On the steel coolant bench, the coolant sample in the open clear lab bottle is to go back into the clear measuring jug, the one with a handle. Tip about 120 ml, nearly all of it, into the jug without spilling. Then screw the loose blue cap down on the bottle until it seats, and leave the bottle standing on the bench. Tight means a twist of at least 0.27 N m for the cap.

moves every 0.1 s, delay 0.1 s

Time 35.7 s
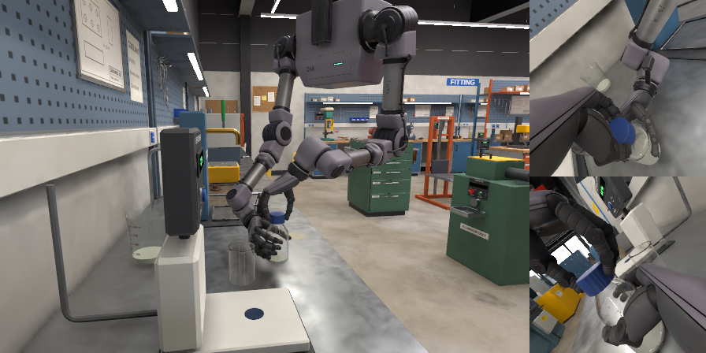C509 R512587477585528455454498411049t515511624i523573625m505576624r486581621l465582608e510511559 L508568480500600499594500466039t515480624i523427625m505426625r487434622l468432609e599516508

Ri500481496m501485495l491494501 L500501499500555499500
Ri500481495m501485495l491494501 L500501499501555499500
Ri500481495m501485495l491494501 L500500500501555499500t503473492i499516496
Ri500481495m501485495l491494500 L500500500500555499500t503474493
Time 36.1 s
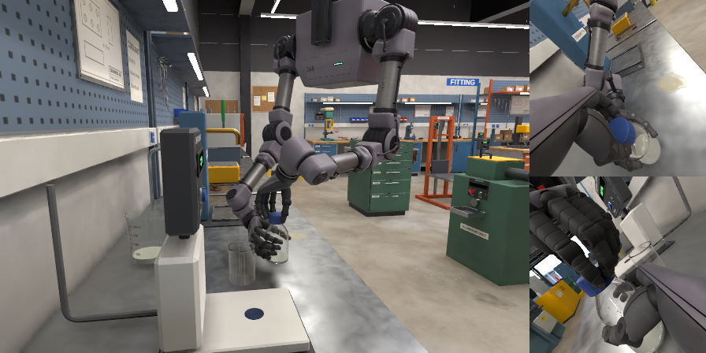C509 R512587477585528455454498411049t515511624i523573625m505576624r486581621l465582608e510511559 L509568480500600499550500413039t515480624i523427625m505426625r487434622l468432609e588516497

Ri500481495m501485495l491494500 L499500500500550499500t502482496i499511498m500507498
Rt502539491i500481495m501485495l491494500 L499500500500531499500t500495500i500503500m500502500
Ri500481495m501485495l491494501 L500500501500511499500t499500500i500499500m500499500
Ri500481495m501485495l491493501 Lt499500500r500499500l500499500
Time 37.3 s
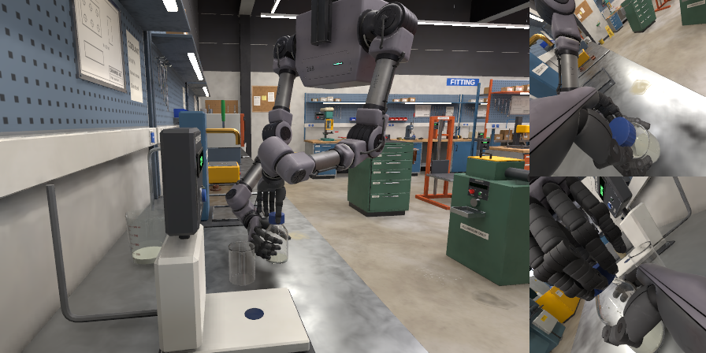C509 R512587477585528455454498411048t515511624i523573625m505576624r486581621l465582608e510511559 L508568480500600499527499404051t515486624i523421625m505420625r487424622l466423610e579514493

Ri500481495m501485495r500493499l491493501 L501500501500444501500
Ri500481495m501485495r500493499l491494501 L500500500500444501500t500499500
Ri500481495m501485495r500493499l491494501 L500500500500445501500t500496500i500502500m500502500r500502500l500502500
Ri500481495m501485495r500493499l491494500 L501500500500445501500t500494500i500505500m500505500r500505500l501505500
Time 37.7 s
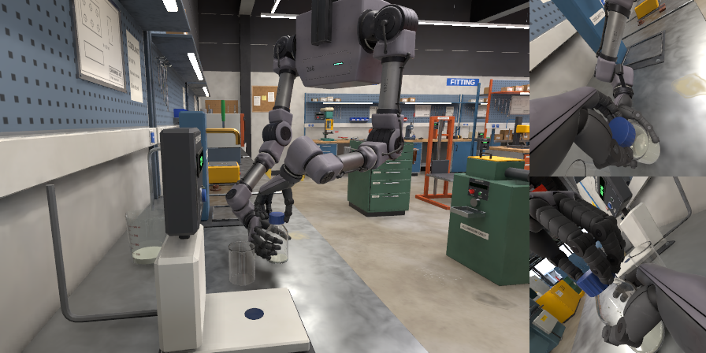C509 R512587477585528455454498411048t515511624i523573625m505576624r486581621l465582608e510511559 L508568480501600500583499444051t515486624i523421625m505420625r486421622l465420609e593516501

Ri500481495m501485495r500493499l491494500 L500499501500450501500
Ri500481495m501485495r500493499l491494500 L500499501500468501500t500496500i500505500m500505500r500505500l501504500
Ri500481495m501485495r500493499l491493501 L500500500499493501500t500499500i500501500m500501500r500505500l501505500
Ri500481495m501485495r500493499l491493501 L500500499499523500500t501485498i499507499m500504499
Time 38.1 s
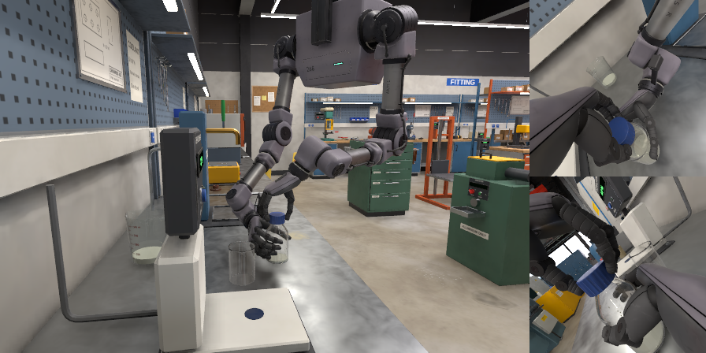C509 R512587477585528455454498411048t515511624i523573625m505576624r486581621l465582608e510511559 L508568480500600501600500498042t515482624i523425626m505424626r487427622l466426609e602514515

Rt502539491i500481495m501485495l491493501 L500500499499544500500t503472493i499514497m500507498
Ri500481496m501485495l491494501 L499500498500554500500t503464488i499519495m500510497
Ri500481496m501485495l491494501 L500500500501556500500t503466488
Ri500481496m501485495l491494500 L499500500501555500500t503465488i498521495m500513497r500503500l500502500
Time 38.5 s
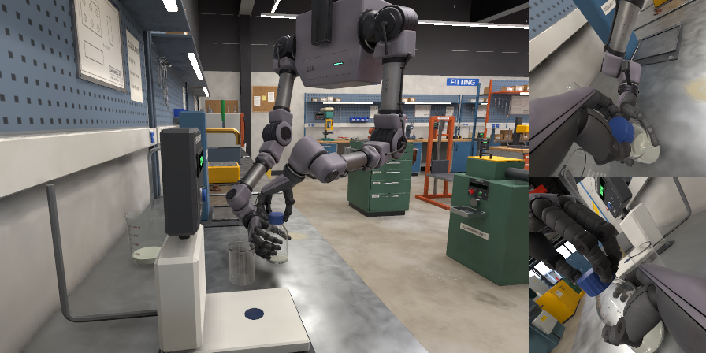C509 R512587477585528455454498411048t515511624i523573625m505576624r486581621l465582608e510511559 L509569480500600499574499433038t515478624i523426625m505424625r487430622l467429609e592516500

R501500500i500481495m501485495l491494500 L499500500500555500500m500514496
Ri500481495m501485495l491494500 L499500500500557500500t504467489r500502500
Ri500481495m501485495l491494501 L499500501501551499500t502477494i499514497m500509498
Ri500481496m501485495l491493501 L499500501501531499500t501493499i500504500m500502500r500499500
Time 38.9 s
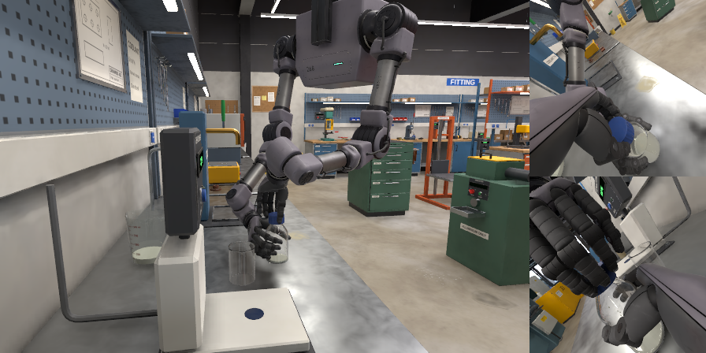C509 R512587477585528455454498411048t515511623i523573625m505576624r486581621l465582608e510511559 L509569479499600499505500400038t515479624i523426625m505425625r487432622l467431609e575513491

Ri500481496m501485495l491493501 Lt500500499i500499500m500499500r500498500l500499500
Ri500481496m501485495l491494500 L501500501500502499500t500500499l500498500
Ri500481495m501485495l491494500 Lt499500500i500499500m500498500r500498500l499497500
Ri500481495m501485495l491494501 Li500499500r500498500
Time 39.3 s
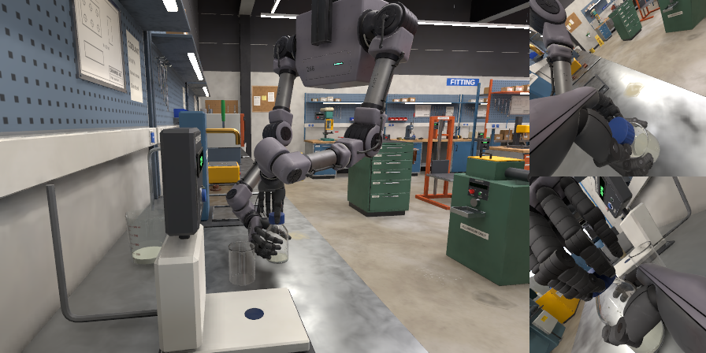C509 R512587477585528455454498411048t515511624i523573625m505576624r486581621l465581608e510511559 L509569480500600500495500400043t515482624i523424626m505423626r487430622l467429609e573513491

Ri500481495m501485495l491493501 L500500501500495500500t500501500i500496500m500496500r500496500l499496500
Ri500481495m501485495l491493501 L500500500500476500500t500505500i500495500m500495500r499492500l498493500
Ri500481495m501485495l491494500 L501500500500457500500t500505500i500497500m500497500r499492500l498493500
Ri500481495m501485495l491494500 L502501500500447500500m500500499l499495500
